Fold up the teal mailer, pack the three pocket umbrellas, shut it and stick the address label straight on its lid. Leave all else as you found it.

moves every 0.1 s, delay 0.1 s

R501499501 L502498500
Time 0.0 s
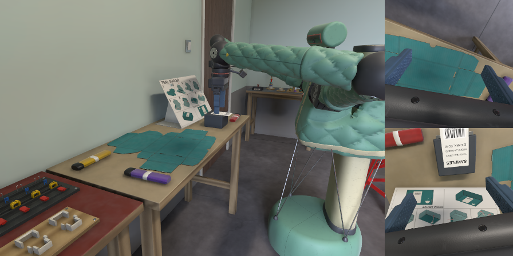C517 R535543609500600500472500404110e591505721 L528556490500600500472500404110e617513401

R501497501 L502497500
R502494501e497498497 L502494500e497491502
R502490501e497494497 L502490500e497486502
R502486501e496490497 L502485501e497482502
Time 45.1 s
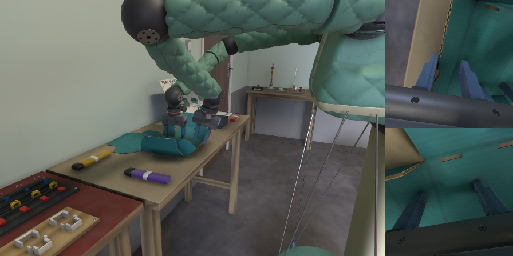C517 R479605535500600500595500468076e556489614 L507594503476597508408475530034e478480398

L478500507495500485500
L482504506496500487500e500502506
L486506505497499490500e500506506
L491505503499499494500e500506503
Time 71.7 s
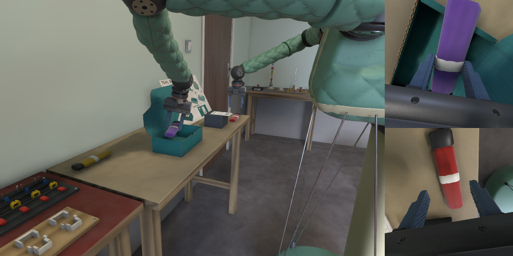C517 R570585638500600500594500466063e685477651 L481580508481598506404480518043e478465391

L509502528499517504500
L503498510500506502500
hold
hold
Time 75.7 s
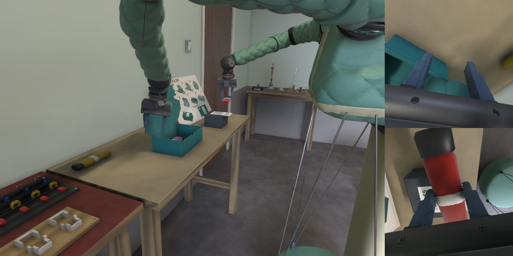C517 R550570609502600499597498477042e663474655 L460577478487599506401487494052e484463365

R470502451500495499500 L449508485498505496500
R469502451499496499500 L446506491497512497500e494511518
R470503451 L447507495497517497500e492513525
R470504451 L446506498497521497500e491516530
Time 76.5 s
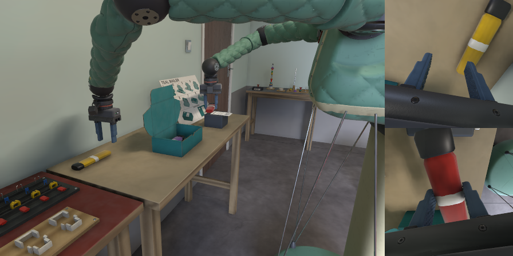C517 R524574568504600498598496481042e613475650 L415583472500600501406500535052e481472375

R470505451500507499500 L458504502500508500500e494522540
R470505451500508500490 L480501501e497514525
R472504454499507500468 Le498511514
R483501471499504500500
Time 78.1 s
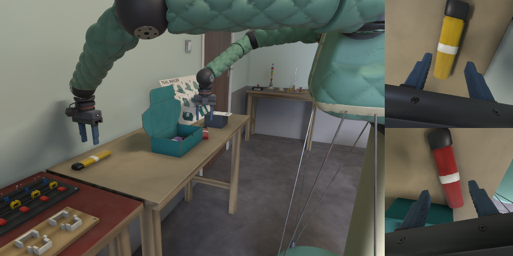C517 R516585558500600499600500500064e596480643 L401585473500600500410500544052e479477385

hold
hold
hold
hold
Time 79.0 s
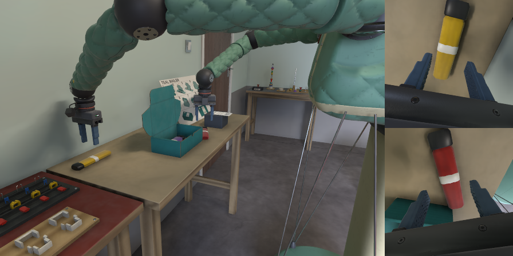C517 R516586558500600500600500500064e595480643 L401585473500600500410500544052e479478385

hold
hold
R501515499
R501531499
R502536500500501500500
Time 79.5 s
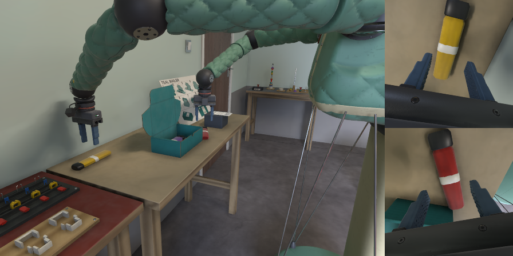C517 R516588558500600500600500500064e595481643 L401585473500600500410500544052e479478385

R501530500
R501524500e490512494
R502518498
R501510499
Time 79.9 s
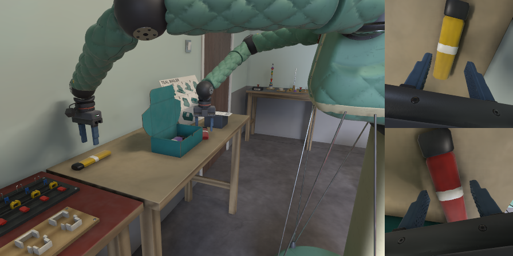C517 R516602559501600500600499500064e593488641 L401585473500600500410500544052e479478385

hold
hold
hold
R501498499500500500460
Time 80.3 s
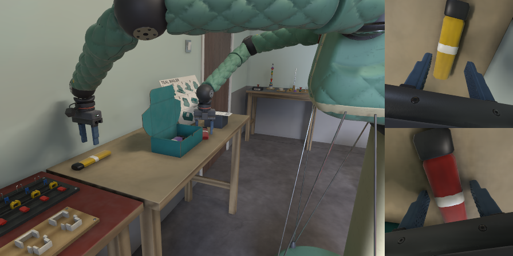C517 R516604559500600500600500500064e592489641 L401585473500600500410500544052e479478385

R501498499500500500460
R501498499500500500460
R501498499500500501460
R501495499500500501490
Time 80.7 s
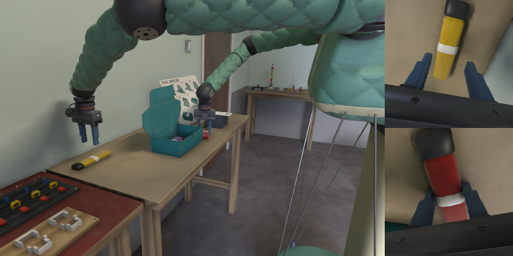C517 R516604559500600500600500500042e592489641 L401585473500600500410500544052e479478385

R503478499500500500490
R505461498500499500490
R511460493
R514471487500498500500e498488500
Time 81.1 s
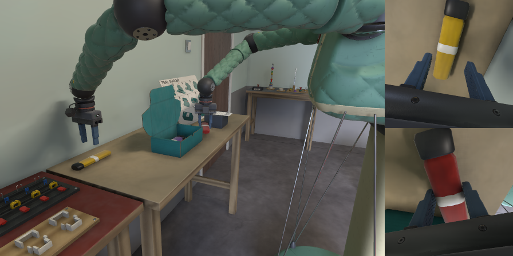C517 R518594558499600500600501500042e595486642 L401585473500600500410500544052e479478385

R508477480500496499500
R497480474500495499500
R485482465500499499500
R476483459500504499500
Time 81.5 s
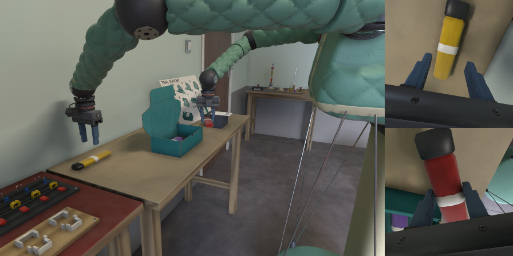C517 R519585549500600500600500505042e592481642 L401585473500600500410500544052e479478385

R470486454499509498500e449504469
R467490455499514498500e450506467
R465495456499520498500e451509464
R464498457500523498500e453513462
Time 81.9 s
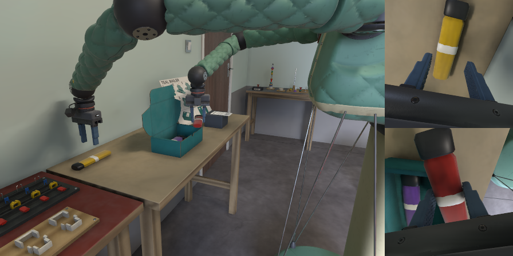C517 R506581531503600498599497489042e574481631 L401586473500600500410500544052e479477385

R462500458500523497500e455515460
R465501463500520498500e462515463
R477501477500513499500e475511474
R493499493e490506489
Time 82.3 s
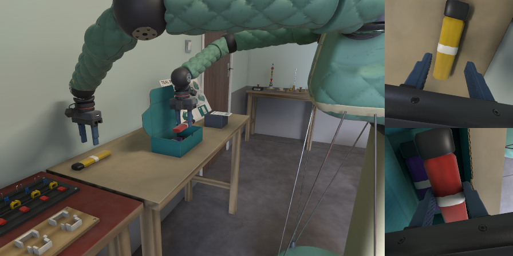C517 R490582514507600497591493459042e557486616 L401586473500600501410500544052e479477385

R502498501e498502498
Re498505497
hold
hold
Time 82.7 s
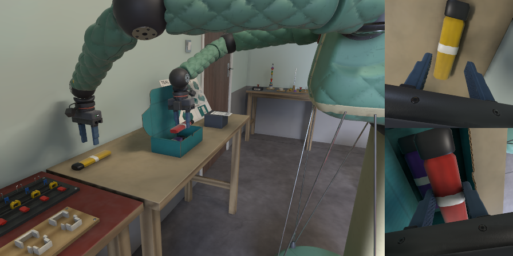C517 R490582514506600497590493458042e555486614 L401585473500600500410500544052e479477385

hold
hold
R501498501
R502498502
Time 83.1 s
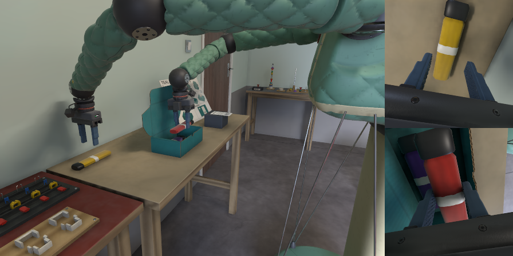C517 R490582514507600497590493458042e555486614 L401586473500600501410500544052e479477385

hold
hold
hold
R503498505 L501515499500500500512
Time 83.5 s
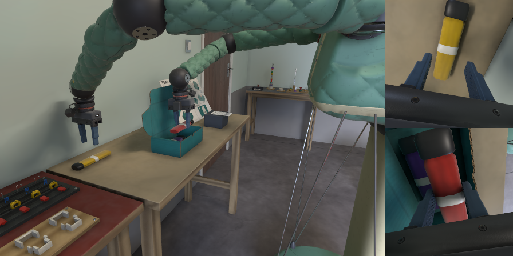C517 R490582514506600497590493458042e555486614 L401585473500600501410500544052e479477385

R505501509 L501531499500501500500
R505513508 L503537499
R504527503e498518495 L501529499e500525521
R504538499e495522491 L502524499
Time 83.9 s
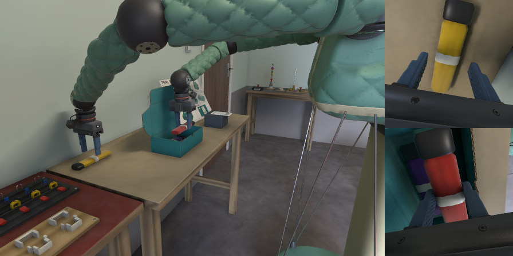C517 R491586517507600497590493458042e557487616 L401597472501600501411500545064e479484387

R503540498 L501518500
R503533499 L502510500
R503522499
R502510500
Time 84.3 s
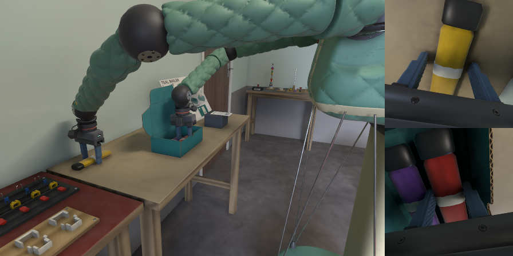C517 R492601516507600497590493458042e556496613 L401605472501600501411500545064e479489390

hold
hold
hold
hold
hold
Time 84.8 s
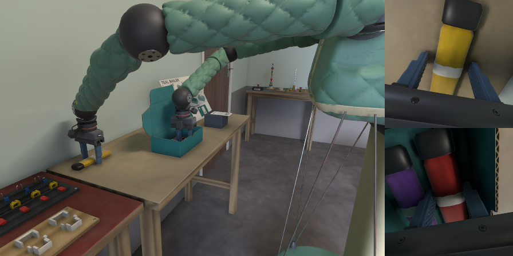C517 R492603516506600497590493458042e556498613 L401604472500600501411500545064e479489390

hold
L502498501
hold
L501498501
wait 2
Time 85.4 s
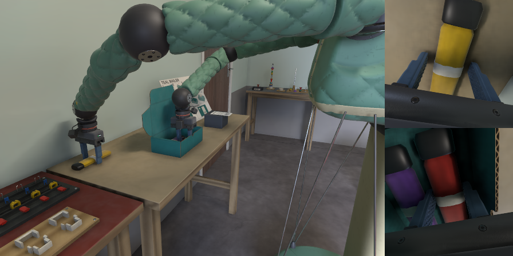C517 R492603516506600497590493458042e556498613 L401604472500600501411500545064e479489390

R502499500500500500510 L502498500499500501460
R502499500500500500508 L502497500499500501460
L501497500500500500460
L501498500500500500460
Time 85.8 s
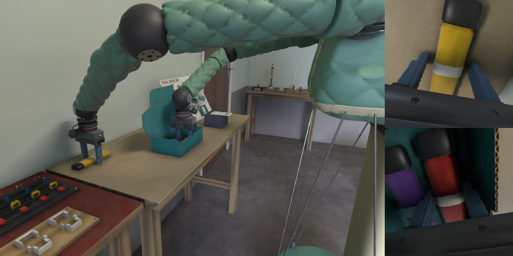C517 R492603516506600497590493458045e556498613 L401604472500600500411500545059e479488390

L501499500500500500460
L501499500500500500490
R500486501 L501499500500500500490
R498464501e499484503 L501499500500500500490
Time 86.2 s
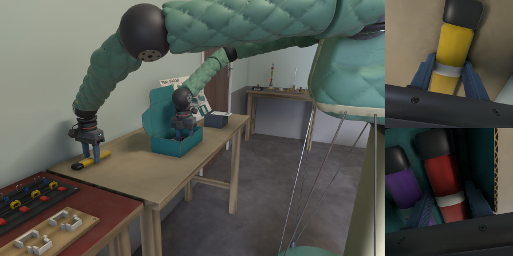C517 R493603516507600497590493458050e556498613 L401604472500600500410500545043e479489390

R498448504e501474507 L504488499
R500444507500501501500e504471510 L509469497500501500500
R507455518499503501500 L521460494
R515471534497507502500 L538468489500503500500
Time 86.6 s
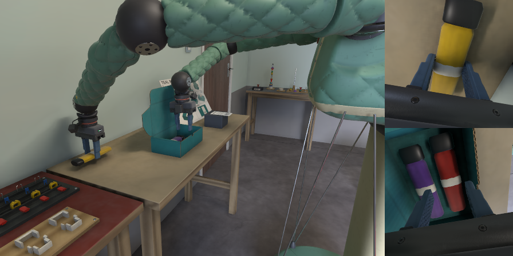C517 R492583518506600497590494457050e558487616 L403597472500600500411500545043e479485387

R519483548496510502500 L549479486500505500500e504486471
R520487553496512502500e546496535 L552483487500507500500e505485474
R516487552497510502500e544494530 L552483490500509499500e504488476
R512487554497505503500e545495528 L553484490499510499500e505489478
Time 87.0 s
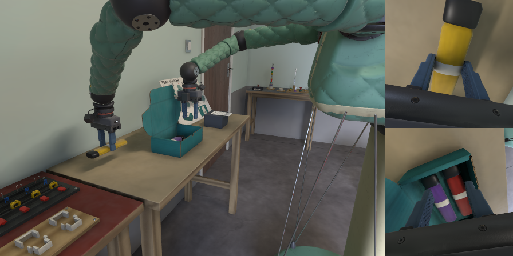C517 R499576538501600491583494445050e575483631 L423588466499600500415499552035e482474372

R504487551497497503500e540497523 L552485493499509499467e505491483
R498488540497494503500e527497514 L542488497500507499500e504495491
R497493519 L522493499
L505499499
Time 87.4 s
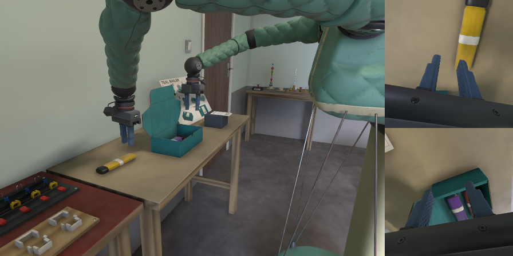C517 R500571556497599487585495447050e593480642 L441582464499600500421499561017e485468361

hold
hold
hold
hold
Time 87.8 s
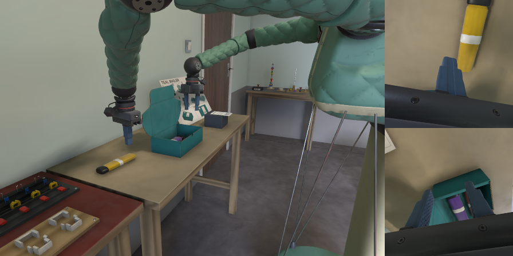C517 R499572556498599487585495448050e593480642 L441583464500600500421500562000e485468361

R497491515499494502500 L490500500500497500540
R490485530498488504500 L477503501500493500540
R481486533498491504500 L471505502500492500540
R477491525498496503500 L473504501500493501540e493510521
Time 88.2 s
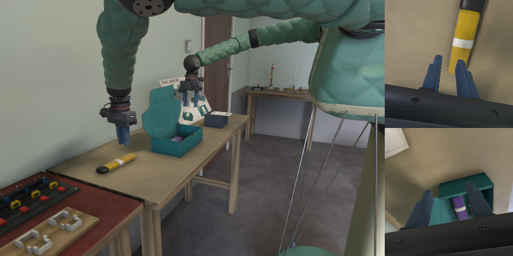C517 R497568564496599485590497457050e597479644 L435584465500600500418500557034e484469363

R483494513 L482502500500495501523
R494496503
hold
hold
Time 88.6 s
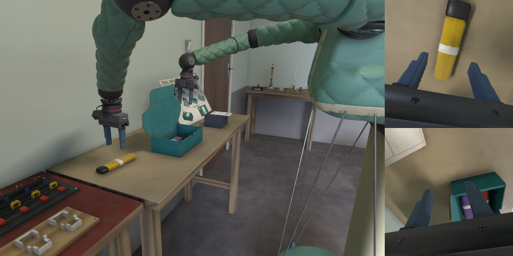C517 R490566569494598483591498458050e598479644 L428585465500600500414500552064e483470366

L501498499
hold
R500500499 L500500500
R500500498 L500500499
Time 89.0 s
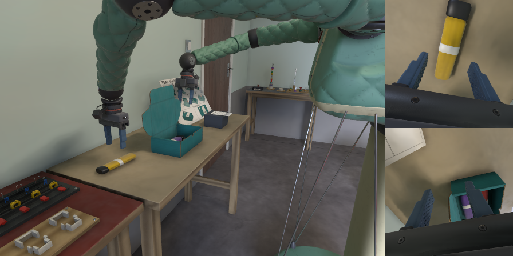C517 R491566569494598483591498458050e598479644 L429585465500600500414500552064e483470366

R501499498 L500499499
hold
hold
hold
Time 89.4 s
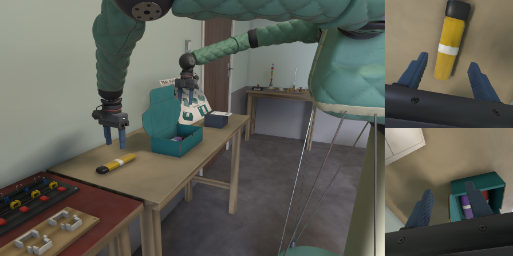C517 R491566569494598483591498458050e598479644 L428585465500600500414500552064e483471366

L500515499
L500531498
L501537498e496527517
L500530499e496520518
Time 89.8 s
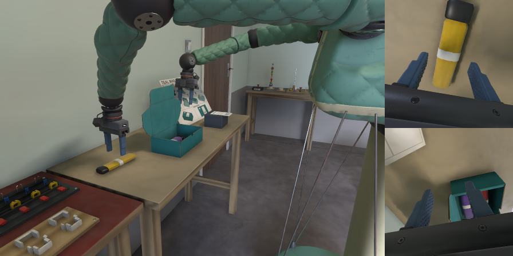C517 R491566569494598483591498458050e597479644 L428596465500600500414500552064e483476368

L501524499e497521515
L501518499e498517513
L502510499e498513511
Re491499496
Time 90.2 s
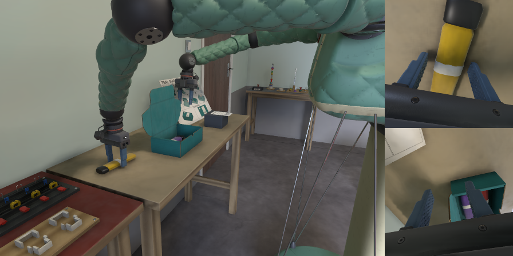C517 R491566569494598483591498458050e598479644 L428604465500600500414500552064e482480370

hold
hold
hold
hold
hold
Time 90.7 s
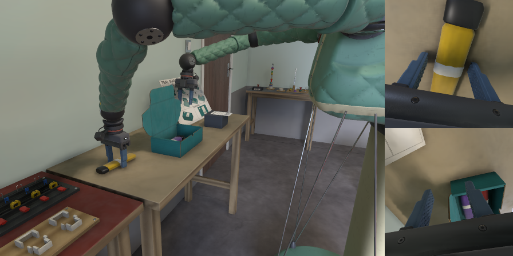C517 R491566569494598483591498458050e597478644 L428604465500600500414500552064e482481371

R501497499 L501498499
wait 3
L501498499500500500460
L501498499500500500460
L501499499500500500460
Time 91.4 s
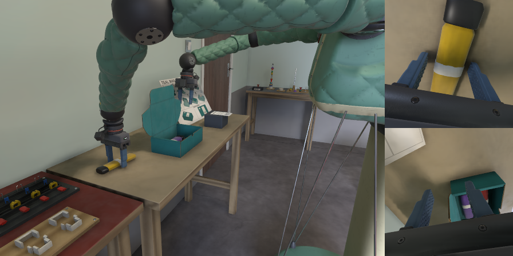C517 R491566569494598483591498458050e597477644 L428604465500600500414500552064e482481371

L501499499500500500460
L501499499500500500460
L501499499500500500490
L503488499500500500490
